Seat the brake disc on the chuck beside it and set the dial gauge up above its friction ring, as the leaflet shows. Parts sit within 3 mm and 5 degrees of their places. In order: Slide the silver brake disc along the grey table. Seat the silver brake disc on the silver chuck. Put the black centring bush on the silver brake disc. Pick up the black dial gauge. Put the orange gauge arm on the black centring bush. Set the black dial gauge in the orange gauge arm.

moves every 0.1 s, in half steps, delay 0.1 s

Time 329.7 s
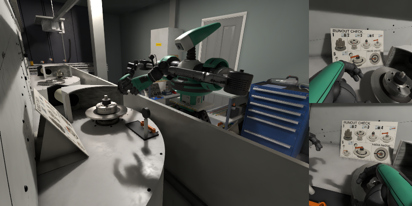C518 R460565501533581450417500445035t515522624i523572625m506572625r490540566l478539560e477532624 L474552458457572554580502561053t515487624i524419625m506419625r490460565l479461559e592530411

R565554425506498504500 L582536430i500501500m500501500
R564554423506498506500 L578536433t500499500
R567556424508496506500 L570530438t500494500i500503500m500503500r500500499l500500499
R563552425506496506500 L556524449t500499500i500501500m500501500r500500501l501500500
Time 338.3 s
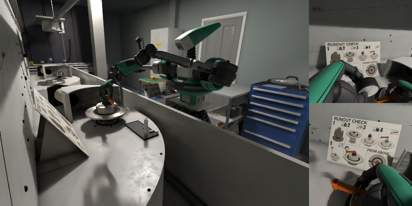C518 R430571489528585455418497443009t516535624i524559625m506559625r490543556l478542551e464535605 L456532458458572555580501560015t515467623i523438625m506437624r490457556l478458551e574521415

Rt501509497i499495498m500496498 L491500511501498502500
Rt500499500i500501500m500501500 L483502523501496502500
R501500502 L475504532501494502500
Rt500499500i500502500m500502500 L473504533499494504500
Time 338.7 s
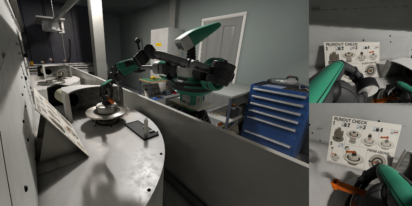C518 R430571488528585455418497443011t516533624i524560625m507560625r490543556l478542551e464535605 L453532461456571555579501561015t515467623i523438625m506437624r490457556l478458551e571521416

Rt500499500i500502500m500502500 L473504533499494504500
Rt500497500i500503500m500503500 L474504534499492504500
Rt500491500i500508500m500508500r500500503l500499501 L474504534501492502500
R501498502t500497500i500502500m500502500r500500504l501497503 L473504533501494502500
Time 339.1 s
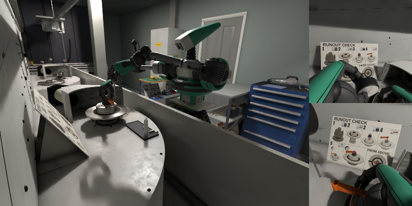C518 R430571489528585455418497443017t515531624i524563625m507563625r490543556l478542551e464535606 L447533468452570552576504565015t515467623i523438625m506437624r490457556l478458551e565520419

R495488510499500498500t500494500i500506500m500506500r500499504l501498505 L476502529501494504500
R490472520t500498500i499502500m500502500r500498506 L481502524
R485450537497500497500t500494500i499507500m500507500l500500502 L490502514
R484434552497500497500t500498500i500502500m500502500r500500502l500500502 L498500505498498501500
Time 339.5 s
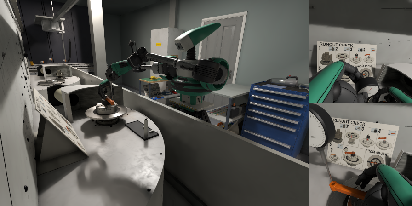C518 R429568492529584455418498443029t515525624i524569625m507569625r490541562l479539556e464534607 L442534473449569551574504568015t515467623i523438625m506437624r490457556l478458551e558520422

R487428566494500496500t500494500i500506500m500506500r500500502
R491432573492500494500t500498500i500502500m500502500l500500502
R495436578492500494500t500494500i500505500m500505500
R495440578492500494500t500498500i500502500m500502500r500499501l501500502
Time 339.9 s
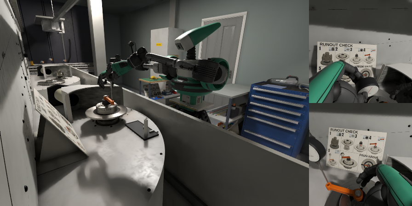C518 R426553506531581451417498444038t515520624i524574626m507574625r490541565l478539558e470532616 L442534474448569550573505568015t515467623i523438625m506437624r490457556l478458551e558519423

R496446569494500494500t500495500i500505500m500504500r500499501
R497454558494500494500t500498500i500502500m500502500
R498466543494500496500t500496500i500503500m500503500
R498478530497500497500t500498500
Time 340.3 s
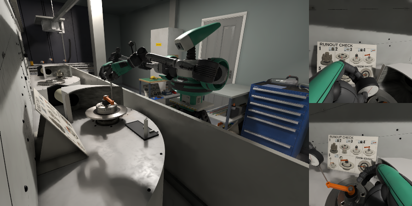C518 R426542519534577446417498444046t515516624i524578626m507578625r490540566l479539559e478530624 L442534474448569550573505568015t515467623i523438625m506437624r490457556l478458551e558519423

R499488515
R499494504
hold
hold
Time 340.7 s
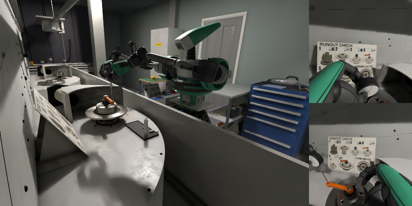C518 R425540522535576445417498444049t515515624i524579626m507579625r490540566l479539559e479530626 L442534474448569550573505568015t515467623i523438625m506437624r490457556l478458551e558519423

hold
hold
hold
L502498499
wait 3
L502500499500502500500
L502504499500504500500
L502508499
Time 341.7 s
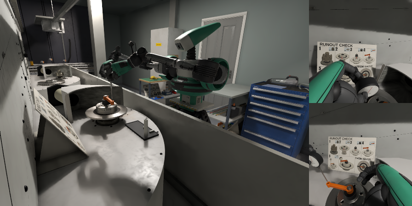C518 R425540522535576446417498444049t515515624i524579626m507579625r490540566l479539559e479530626 L442534474449569550573505568015t515467623i523438625m506437624r490457556l478458551e558520423

L500512500
L500514500
L501518502
L503520501
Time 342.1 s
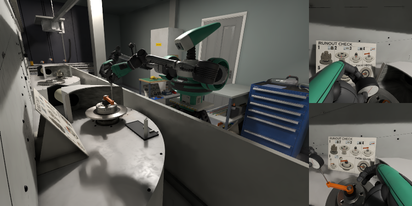C518 R425540522535576446417498444049t515515624i524579626m507579625r490540566l479539559e479530626 L442537473449569551574505567015t515467623i523438625m506437624r490457556l478458551e558521422

L503526501
L503532501
L503538501
L503540501
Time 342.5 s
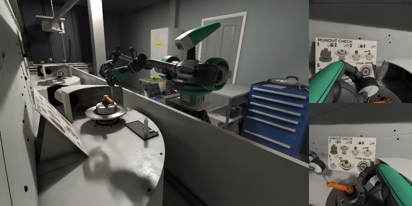C518 R425540522535576446417498444049t515515624i524579626m507579625r490540566l479539559e479530626 L442543474449569551574505567015t515467623i523438625m506437624r490457556l478458551e558524422

L503540501
L503538501
L503534501
L500530500
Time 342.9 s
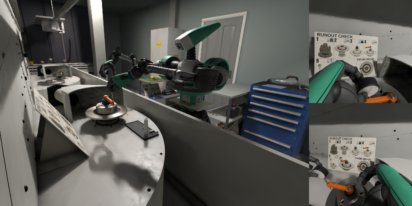C518 R425540522535576446417498444049t515515624i524579626m507579625r490540566l479539559e479530626 L443551474449569551574505567015t515467623i523438625m506437624r490457556l478458551e559528421

L500528500
L500526500
L500522500
L502514499
